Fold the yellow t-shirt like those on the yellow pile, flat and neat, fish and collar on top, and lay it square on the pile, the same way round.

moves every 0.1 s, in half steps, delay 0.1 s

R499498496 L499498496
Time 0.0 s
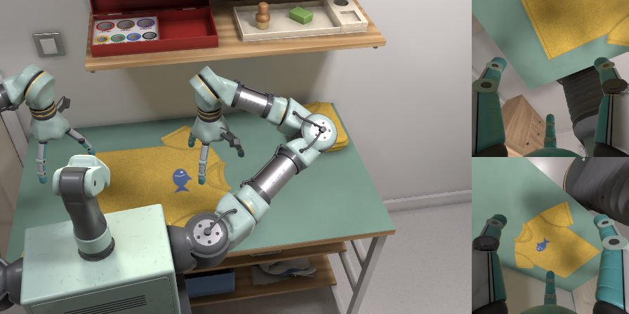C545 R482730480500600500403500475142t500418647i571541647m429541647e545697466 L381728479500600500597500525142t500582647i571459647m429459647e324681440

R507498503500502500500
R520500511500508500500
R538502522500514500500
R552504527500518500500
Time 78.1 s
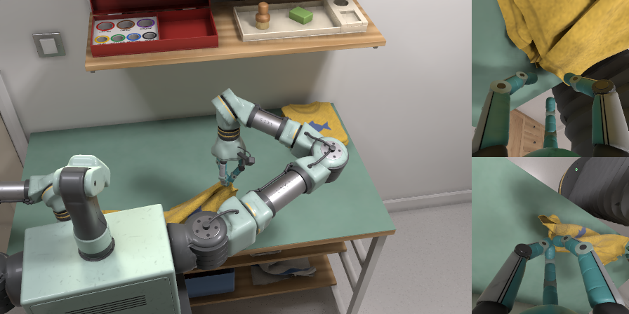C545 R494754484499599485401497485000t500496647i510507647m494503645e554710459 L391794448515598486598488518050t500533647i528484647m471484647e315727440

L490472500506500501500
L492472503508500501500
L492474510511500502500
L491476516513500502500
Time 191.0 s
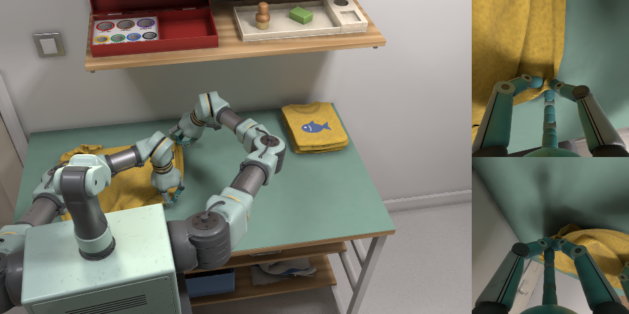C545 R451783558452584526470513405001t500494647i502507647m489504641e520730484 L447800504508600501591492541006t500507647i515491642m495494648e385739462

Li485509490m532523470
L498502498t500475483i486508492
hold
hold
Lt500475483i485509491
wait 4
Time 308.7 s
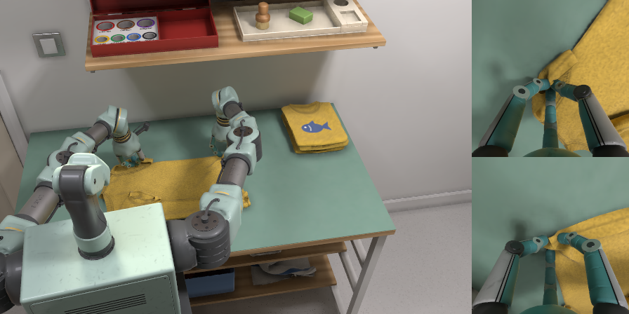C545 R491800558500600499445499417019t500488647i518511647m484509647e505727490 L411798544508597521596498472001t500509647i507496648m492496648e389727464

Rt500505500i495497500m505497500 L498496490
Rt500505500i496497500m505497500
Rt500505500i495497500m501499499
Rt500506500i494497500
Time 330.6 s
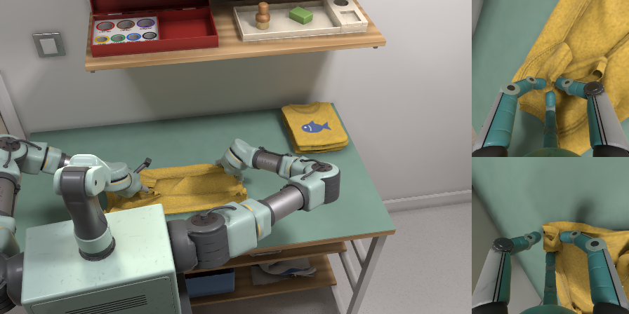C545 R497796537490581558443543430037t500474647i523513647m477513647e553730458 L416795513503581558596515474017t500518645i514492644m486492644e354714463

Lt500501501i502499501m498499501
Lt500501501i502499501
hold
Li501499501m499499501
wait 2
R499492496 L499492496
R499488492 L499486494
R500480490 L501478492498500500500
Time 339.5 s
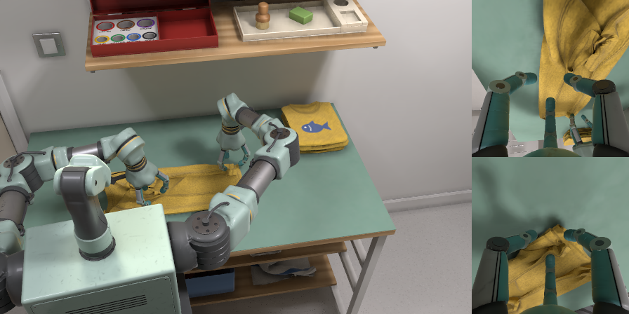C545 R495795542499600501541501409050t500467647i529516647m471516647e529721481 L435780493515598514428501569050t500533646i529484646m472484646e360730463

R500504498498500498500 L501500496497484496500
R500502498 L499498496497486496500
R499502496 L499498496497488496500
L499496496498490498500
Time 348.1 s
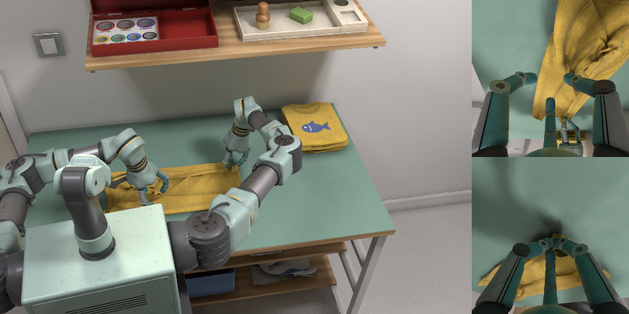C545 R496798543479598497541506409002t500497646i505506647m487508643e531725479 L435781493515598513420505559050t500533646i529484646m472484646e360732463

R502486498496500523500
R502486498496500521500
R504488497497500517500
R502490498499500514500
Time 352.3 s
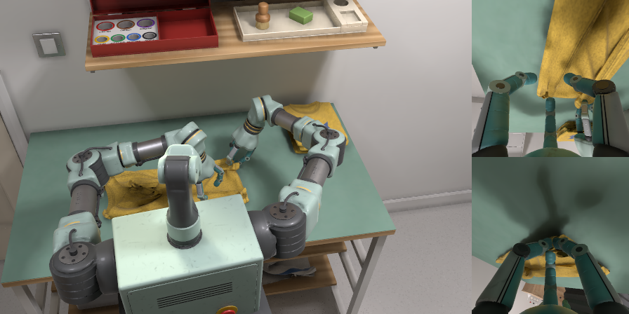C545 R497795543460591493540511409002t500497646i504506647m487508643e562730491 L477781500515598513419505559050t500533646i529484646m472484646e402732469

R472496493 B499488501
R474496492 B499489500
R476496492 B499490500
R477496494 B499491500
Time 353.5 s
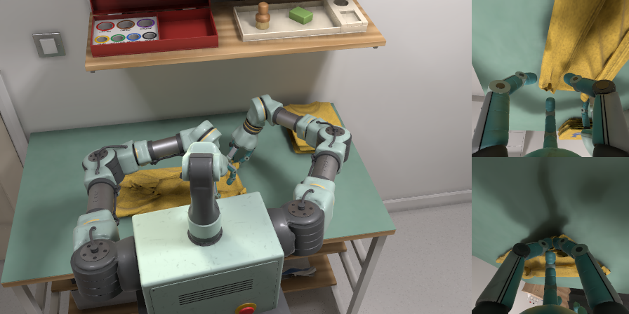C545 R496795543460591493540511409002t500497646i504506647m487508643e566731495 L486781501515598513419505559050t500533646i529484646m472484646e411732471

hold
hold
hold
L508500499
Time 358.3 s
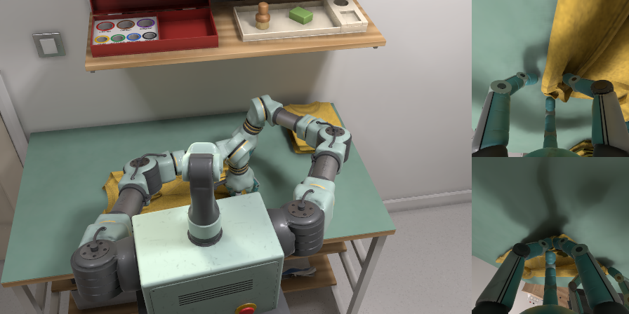C545 R496795543460591493540511409002t500497646i504506647m487508643e566731495 L504800505508600506419503559045t500531647i526485646m474485646e436739471

Lt500501500i496502500m504502500
Li496502500m504502500
Li496502500m504502500
L499502496i496502500m504502500
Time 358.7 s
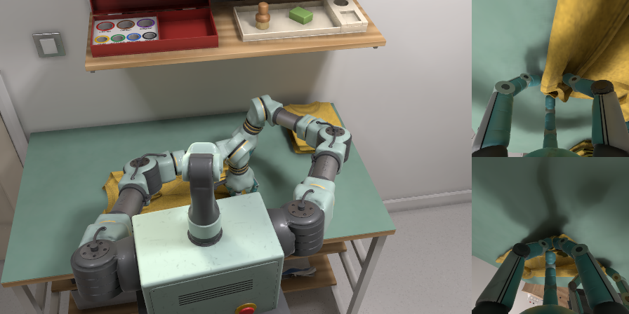C545 R496795543460591493540511409002t500497646i504506647m487508643e566731495 L504800505508600506419503559039t500531647i522487646m478487646e436739471

Li496502500m504502500
Li496502500m504502500
Li496502500m504503500
Li496503500m504503500
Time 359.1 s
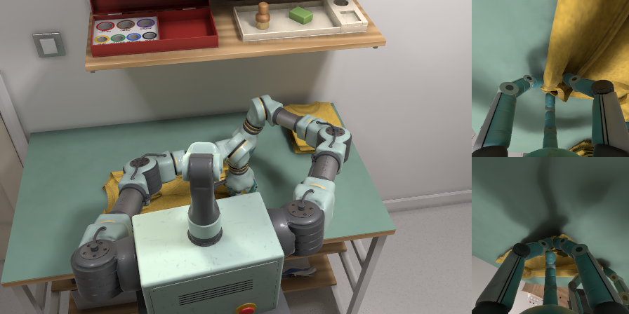C545 R496795543460591493540511409002t500497646i504506647m487508643e566731495 L504800505508600506419503559032t500531646i517489646m483490647e436739471

Li496503500m504503500
Li496503500m504503500
Li496502500m505503500
Li496502500m505503500
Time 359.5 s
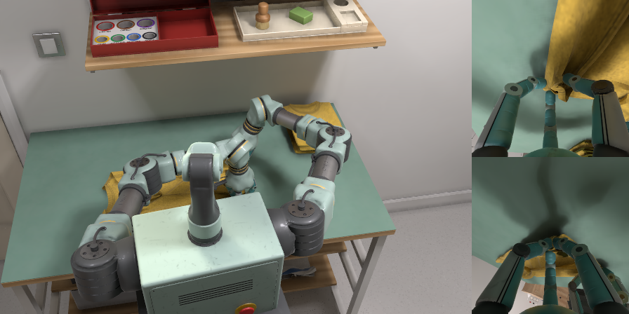C545 R496795543460591493540511409002t500497646i504506647m487508643e566731495 L504800505508600506419503559025t500532646i513493647m487493647e436739471

Li496502500m505503500
Li495503500m506503499
Li495503500m506503499
Li495503500m506503499
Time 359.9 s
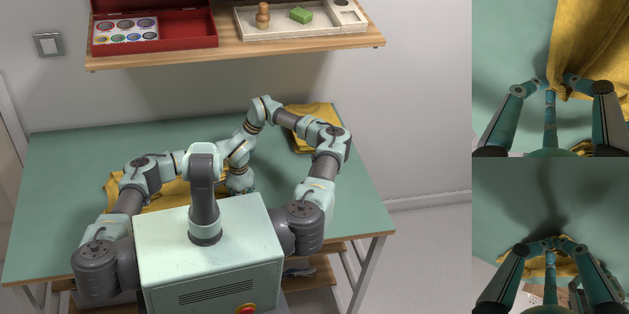C545 R496795543460591493540511409002t500497646i504506647m487508643e566731495 L504800505508600506419503559019t500532647i509495647m491495648e436739471

Li494503499m507503499
Li492503499m504501499
Lt500499500i495502498m505502498
L498502498t500489497i484508490m517508490
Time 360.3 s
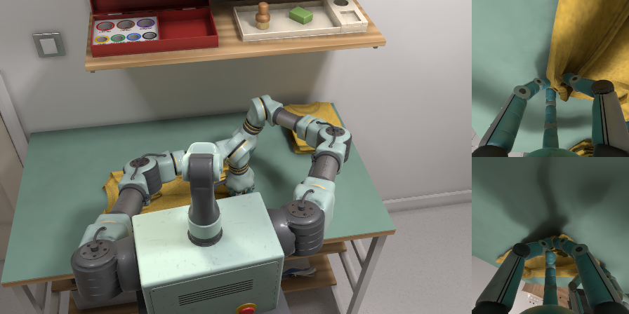C545 R496795543460591493540511409002t500497646i504506647m487508643e566731495 L504800505508600506419503559017t500532647i508497649m491496649e436739471

Lt500479492i473514479m528515479
Lt500473488i466517469m535518469
L499500496i465514471m535515471
Lt500483492
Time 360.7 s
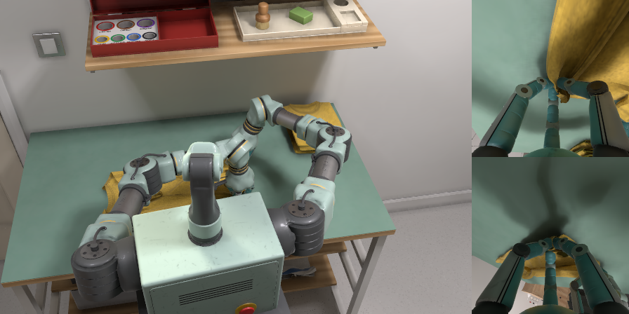C545 R496795543460591493540511409002t500497646i504506647m487508643e566731495 L504800505508600505419504559008t500520643i507503646m493503646e436740471

L497502496
hold
hold
hold
hold
hold
L498502498
hold
hold
hold
L497504496
hold
L497502496
hold
L498502498
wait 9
R499496496502500500500 L497498496
R497494496 L497492496502500498500
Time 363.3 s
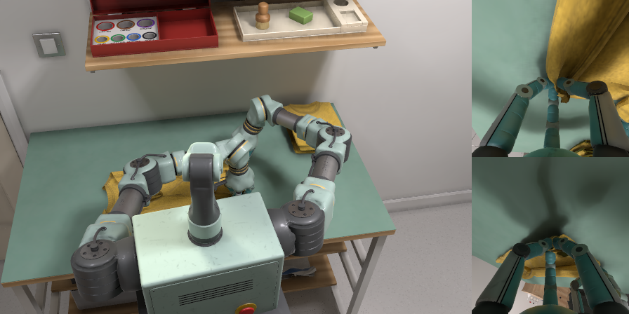C545 R496795543460591493540511409002t500497646i504506647m487508643e566731495 L504800505508600505419504559008t500520643i507503646m493503647e436740471

R497490496506500501500 L495484495501500496500
R497486496506502501500 L493478495503500493500
R497484496509502503500 L491470496503498493500m535513471
R497482494509502503500 L491466494505498493500
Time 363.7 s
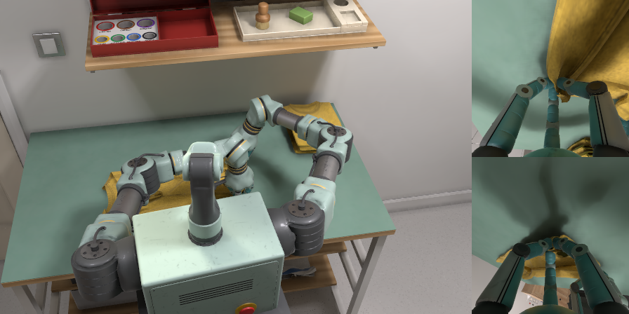C545 R496794543460591496540513409002t500497646i504506647m487508643e568731494 L503799505510599506419505559008t500520643i507504646m493503647e434739471

R495480495511500502500 L489464494505500493500
R493476493511500502500 L487462494
R491472496511500502500 L485460495503500495500
R487470494511500502500 L483460495503500495500
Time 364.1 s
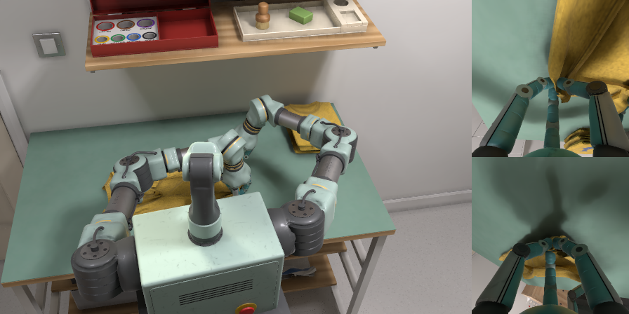C545 R495791543458591501539519410002t500497646i504506647m487508643e570730493 L502793504514599509420506559008t500520643i507504646m493503647e429738471

R482468493511500502500 L481462493505500495500
R478466492513500504500 L477462494505500495500
R479466494511500504500i469478471 L475464494503500495500
R479468494509500504500 L477466494
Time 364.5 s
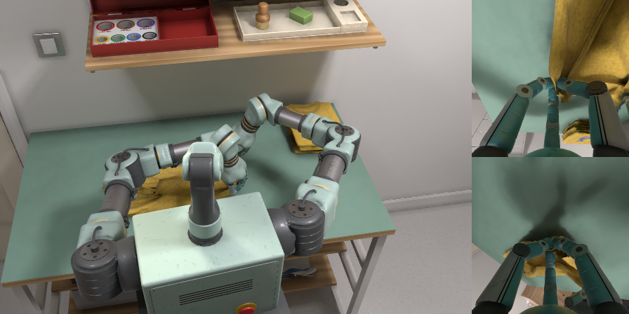C545 R493786542457590507538525411002t500497646i504506647m487508643e572728493 L499787504517598511420507559008t500520643i507504646m493503647e424735472

R482470493509500503500 L481472493502502498500
R484476493 L485478495
R491484496504500501500 L489486496502500498500
hold
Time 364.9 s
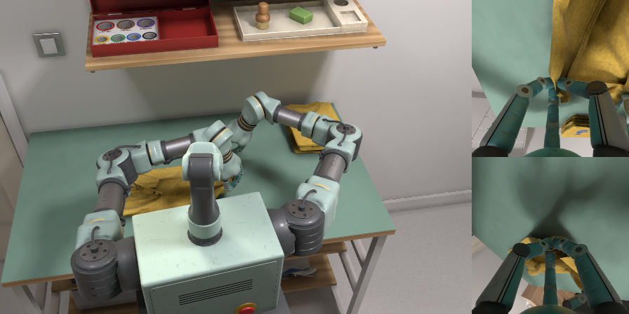C545 R490781542456589512538530412002t500497646i504506647m486508643e572727493 L496782503518598512420508560008t500520643i507504646m493503647e419733472

L497496496
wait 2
R497496496
L497496496
R491490496504500499500 L491490496
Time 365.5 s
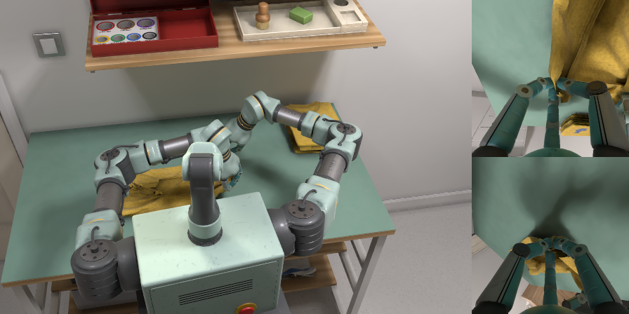C545 R489781542455589512538531413002t500497646i504506647m486508643e572726493 L495781503519597513420508559008t500520643i507504646m493503647e418733472

R487484494506500501500 L487482494502500500500
R480476491511500502500 L481474493
R476472490513500502500 L477470494504500499500
R474470490514500501500 L472466493504502497500
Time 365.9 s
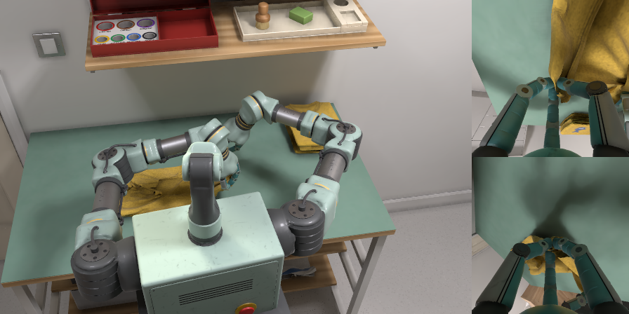C545 R487779541455588515538534414002t500497646i504506647m486508643e572726493 L493779503519597513420508559008t500520643i507504646m493503647e417732472

R470468491514500501500 L468464492
R466468490514500501500 L464462490504500497500
R463466488515500503500 L464462490
R461464489515500503500 L459462489504500497500
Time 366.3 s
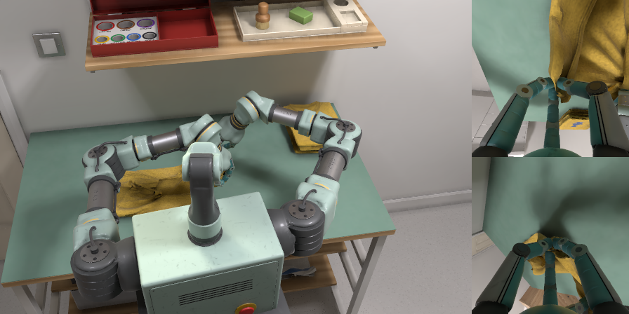C545 R483774540454586522537541417002t500497646i504506647m486507643e571724494 L488774502521597515420508560008t500520643i507504646m493503647e411729471

R459464489517500503500 L459460489
R455464488516500501500 L455460488502502498500
R453466488514500501500 L451462488502502498500
R451468488513500502500 L449464489
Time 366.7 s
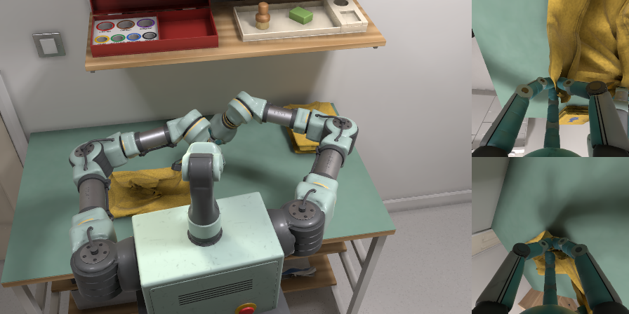C545 R476768539453583530537549421002t500497646i504506647m486507643e569723495 L482767501522596517421507560008t500520643i507504646m493503647e404725470

R449468487513500502500 L447466489501500496500
R447470487513500502500 L445466489501500496500
R445470486511500502500 L443468488501500496500
R443472486511500502500 L441468486501502496500
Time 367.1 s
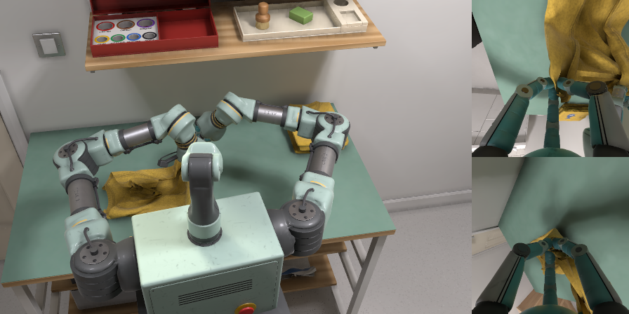C545 R467763538452580536536555425002t500497646i504506647m486507643e563721497 L473762499524596517421509561008t500520643i507504646m493503647e395723467

R441472486511500502500 L439470487
R439474487511500502500 L439472487499500496500
R439478487508500501500 L437474487499500496500
R439484489506500501500 L437482487499500496500
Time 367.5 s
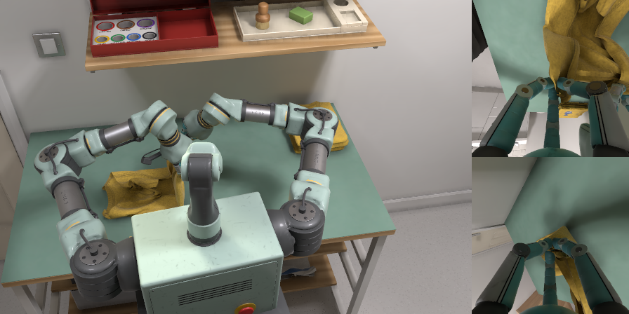C545 R457759536451577540535560428002t500497646i504506647m486507643e555719500 L463757497526595518422510561008t500520643i507504646m493503647e385721463

R439488489 L437486487501500496500
R439494489 L437496487
R439502489498500500500 L437504487499500496500
R439512489496500499500 L435514487
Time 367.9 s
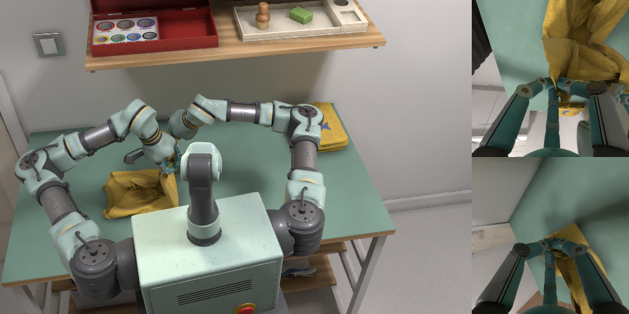C545 R446757534451576542535562430002t500497646i504506647m486507643e545718501 L452755495528594518422512561008t500520643i507504646m493503647e375721456

R439520489491500497500 L435522489497502496500e453532456
R441526488489500498500 L437530489e455532455
R441530490487500496500e431510498 L439536489497500496500
R446536491485500497500 L441538488498500498500
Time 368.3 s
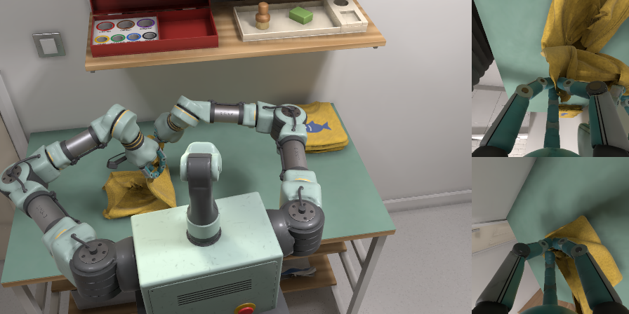C545 R436760533452579539536558427002t500497646i504506647m486507643e534719502 L440758494530594517423514562008t500520643i507504646m493503647e366725448

R448534493487502496500 L443538490498500498500
R452536492487502496500 L447538489498500498500
R454534492487502496500 L452538490
R458534493487500498500 L456536492498500498500
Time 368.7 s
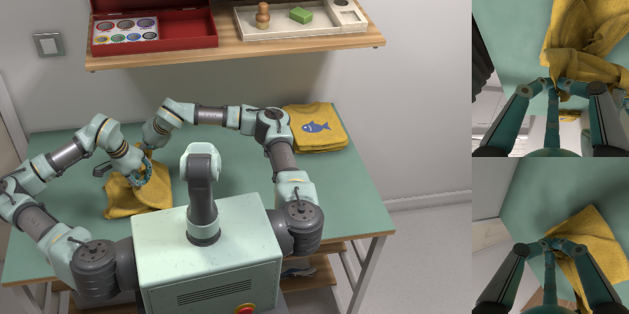C545 R426767531454583532537551422002t500497646i504506647m486507643e523721501 L430765492532594515423516561007t500520643i507504646m493503647e360729440

R460534493487500498500 L460536493500500498500
R464534494489500498500 L462538493500500498500
R466534494489500496500 L464540492500500498500
R471534495489502496500 L468538493500500498500
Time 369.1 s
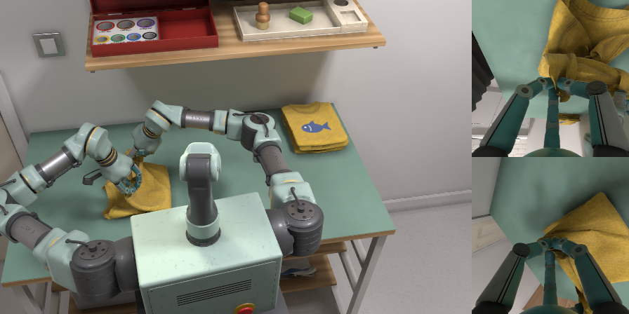C545 R419774530456586526538544418002t500497646i504506647m486507643e514724499 L422772491533593515423518561007t500520643i507504646m493503647e355733434

R473534495487502496500 L470538493500500498500
R477534496489502498500 L475536494500500498500
R479530496489500498500 L477534494500500498500
R481528495491500497500 L481530495
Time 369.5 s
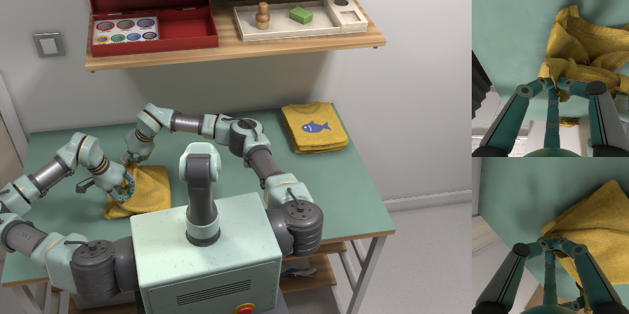C545 R413780530458589520538537415002t500497646i504506647m486507643e506727497 L416779490534593514423519561007t500520643i507504646m493503647e353736428

R483526495491500497500 L481528495
R487524496493500497500 L485526497
R489520496493500497500 L487522496500500498500
L493512497
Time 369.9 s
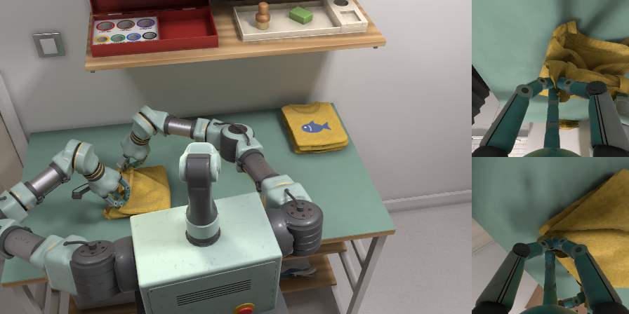C545 R410785529459590516538532414002t500497646i504506647m486507643e499730494 L413784490535593514423520561007t500520643i507504646m493503647e352739425

hold
hold
hold
hold
hold
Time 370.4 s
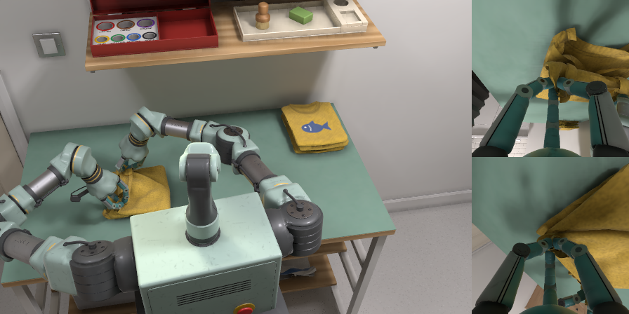C545 R409787529460591514539530413002t500497646i504506647m486507643e497730493 L412787489536592514424520561007t500520643i507504646m493503647e351740424

R504498499 L504498499
R506498499 L506496499
hold
R506496499
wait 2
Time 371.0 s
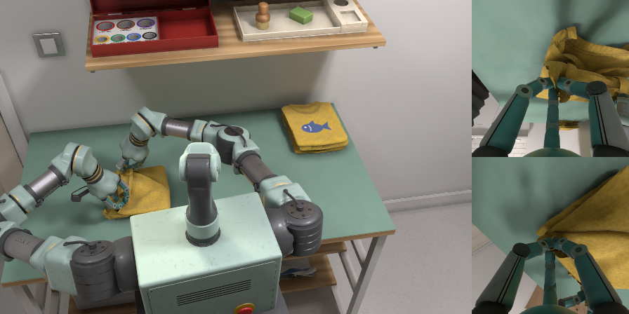C545 R409787529460591514539530413002t500497646i504506647m486507643e498730493 L412787490536592514424520561007t500520643i507504646m493503647e351740424

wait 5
R502498498
L502500498500500498500
R499502496500500498500 L500502498501500496500
R497504496499502496500 L495506497501500492500
R495506497501502494500 L493508497502502489500
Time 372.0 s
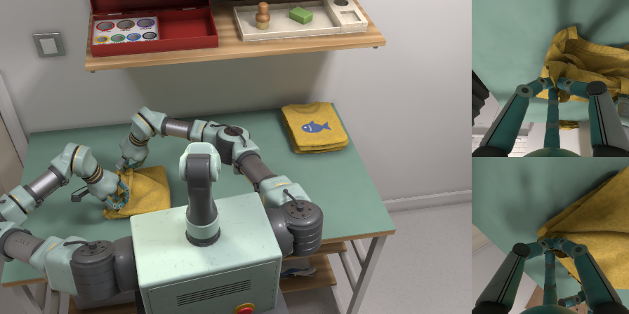C545 R409787530461591514539530413002t500497646i504506647m486507643e497730493 L412787489537592514424521561007t500520643i507504646m493503647e351740424

R493506497501502494500 L491510496502502487500
R493506497501502494500 L491510496504502487500
R493506497501502494500 L493510495503500485500
R493506497501502494500 L493512495503500485500
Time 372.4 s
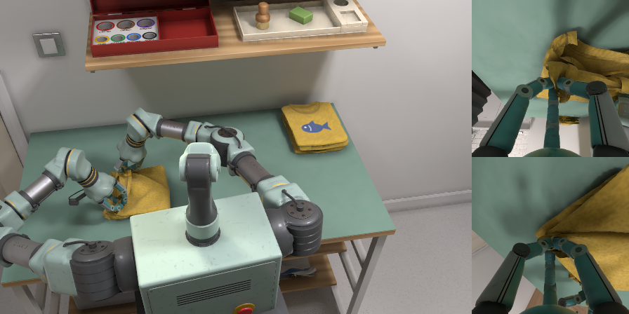C545 R408789529464592514539528412002t500497646i504506647m486507643e493730491 L411789489543589515426526562007t500520643i507504646m493503647e350742420

R495506497501502494500 L493510497501500486500
R495506497501502494500 L493510497502502487500
R498506498 L495508497502502489500
R498504498501500496500 L495506497503502491500
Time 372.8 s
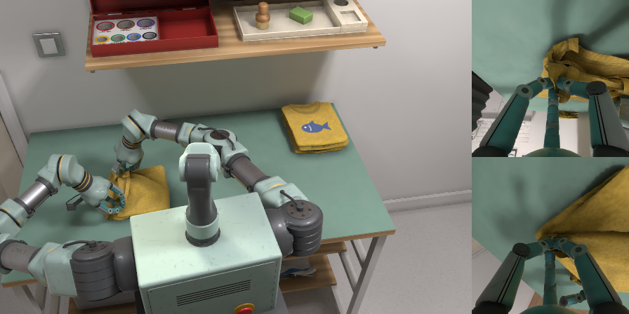C545 R406791529468594515539527412002t500497646i504506647m486507643e488729488 L409791489551585515429531563007t500519643i507504646m493502647e350745416

hold
R501498496 L502500498500500498500
hold
hold
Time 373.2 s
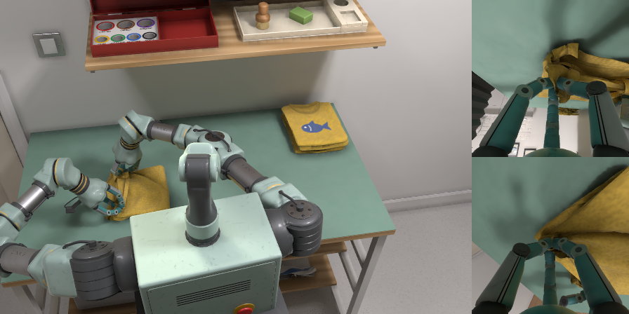C545 R406792530470594515540527412002t500496646i504506647m486507643e485729487 L409792488554583516431533564007t500519643i507504646m493502647e349746415

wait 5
Ri470479472m522488486 Li466512472m535514472
Rt500513490i480485482m515492491 Lt500489495i477506482m524507482
Rt500492499i502497495m501500500 Lt500501501i499493496m501494496
Rt500478501i518507499m491506503 Lt500509503i516483500m484484499
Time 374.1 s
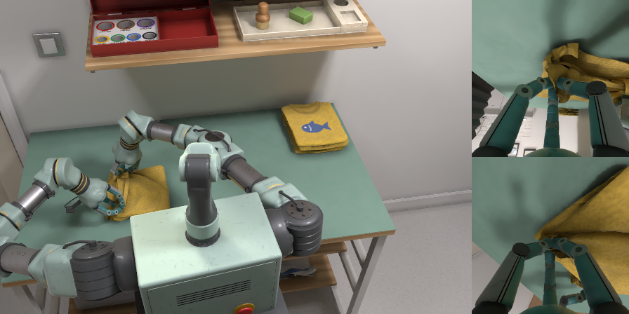C545 R405792529470594515540527412002t500495646i504506647m486507643e485729487 L409792489554583516431533564007t500519643i507503646m493502647e349746415

Rt500478501i521509500m489508504 Lt500511503i519483500m481484500
Rt500482501i519510502m489508504 Lt500509503i518486501m481486501
Rt500493500i508505501m495503502 Lt500506502i508494501m491495501
Rt500499500i502501500m499501500 Li502499501m498499501
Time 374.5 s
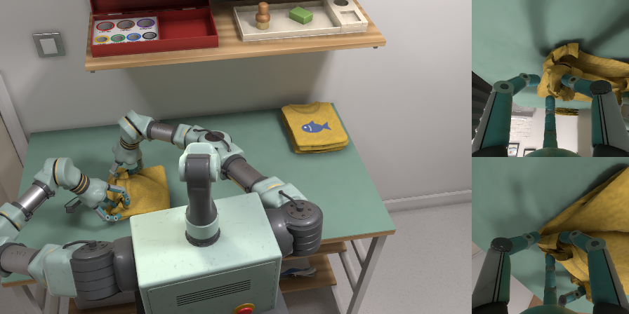C545 R405792530470594515540527412038t500473646i523513646m477513646e485729487 L409792489554583516431533564039t500529646i523487646m477486646e349746415

hold
Lt500500499i499501500
hold
Lt500498500
Lt500498500
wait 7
R501496496 L500498498500500502500
R499496494502500502500 L498498498499500504500
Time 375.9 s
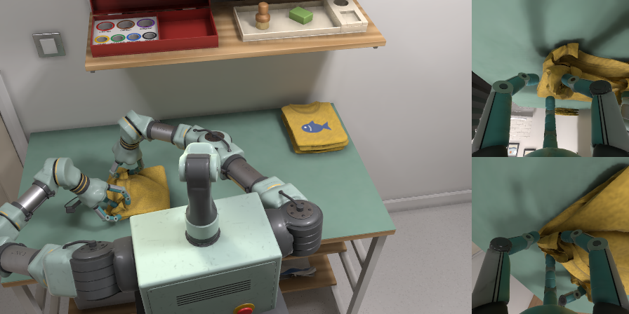C545 R405792530470594515540527412041t500472646i525514646m476514646e485729487 L409792489554583516431533564043t500529647i525485647m474485647e349746415

R497496492 L494500499499498506500
R497496492503500504500 L492500499499498508500
R495496495 L489500498499498508500
R493496493503500504500 L487498496497500509500
